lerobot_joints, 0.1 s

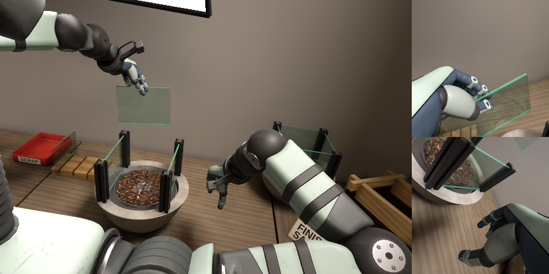R joints 160 80 50 132 70 -12 -63, 394 -282 1019, 1 -1 -100, 87 49 0, 30, tips 13 10 105, 12 69 105, 5 36 62, -8 34 55. L joints 155 3 48 84 35 -23 28, 559 -46 1207, 15 -49 -86, -97 -22 -4, 0, tips 13 -32 104, 19 -44 105, 6 -44 106, -9 -32 50. Torso joints 686. Base. Camera -181 -263 1490, 88 4 -47, 10 -99 11
{"right_j1.pos": 159.7, "right_j2.pos": 80.0, "right_j3.pos": 50.0, "right_j4.pos": 132.4, "right_j5.pos": 69.7, "right_j6.pos": -12.1, "right_j7.pos": -62.8, "right_grip.pos": 38, "right_thumb_x.pos": 13.0, "right_thumb_y.pos": 9.9, "right_thumb_z.pos": 104.8, "right_index_x.pos": 12.5, "right_index_y.pos": 69.2, "right_index_z.pos": 105.4, "right_middle_x.pos": 5.1, "right_middle_y.pos": 36.5, "right_middle_z.pos": 61.9, "right_ring_x.pos": -8.4, "right_ring_y.pos": 33.9, "right_ring_z.pos": 55.2, "left_j1.pos": 155.3, "left_j2.pos": 3.1, "left_j3.pos": 48.2, "left_j4.pos": 84.4, "left_j5.pos": 34.6, "left_j6.pos": -23.3, "left_j7.pos": 27.7, "left_grip.pos": 0, "left_thumb_x.pos": 12.7, "left_thumb_y.pos": -32.3, "left_thumb_z.pos": 103.9, "left_index_x.pos": 19.2, "left_index_y.pos": -43.8, "left_index_z.pos": 104.5, "left_middle_x.pos": 5.6, "left_middle_y.pos": -43.7, "left_middle_z.pos": 105.7, "left_ring_x.pos": -8.9, "left_ring_y.pos": -32.3, "left_ring_z.pos": 49.9, "t1.pos": 685.8, "forward.pos": 0.0, "left.pos": 0.0, "turn_left.pos": 0.0}

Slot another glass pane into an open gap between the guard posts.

{"right_j1.pos": 159.6, "right_j2.pos": 80.0, "right_j3.pos": 50.0, "right_j4.pos": 132.4, "right_j5.pos": 69.6, "right_j6.pos": -12.1, "right_j7.pos": -62.8, "right_grip.pos": 38, "right_thumb_x.pos": 13.1, "right_thumb_y.pos": 9.6, "right_thumb_z.pos": 104.8, "right_index_x.pos": 12.5, "right_index_y.pos": 69.4, "right_index_z.pos": 105.4, "right_middle_x.pos": 5.2, "right_middle_y.pos": 36.4, "right_middle_z.pos": 61.2, "right_ring_x.pos": -8.4, "right_ring_y.pos": 33.7, "right_ring_z.pos": 54.6, "left_j1.pos": 154.3, "left_j2.pos": 4.2, "left_j3.pos": 50.3, "left_j4.pos": 84.5, "left_j5.pos": 29.1, "left_j6.pos": -24.9, "left_j7.pos": 22.4, "left_grip.pos": 0, "left_thumb_x.pos": 14.7, "left_thumb_y.pos": -50.8, "left_thumb_z.pos": 96.1, "left_index_x.pos": 17.6, "left_index_y.pos": -36.3, "left_index_z.pos": 101.2, "left_middle_x.pos": 4.7, "left_middle_y.pos": -36.8, "left_middle_z.pos": 102.2, "left_ring_x.pos": -8.9, "left_ring_y.pos": -32.4, "left_ring_z.pos": 49.9, "t1.pos": 685.9, "forward.pos": 0.0, "left.pos": 0.0, "turn_left.pos": 0.0}
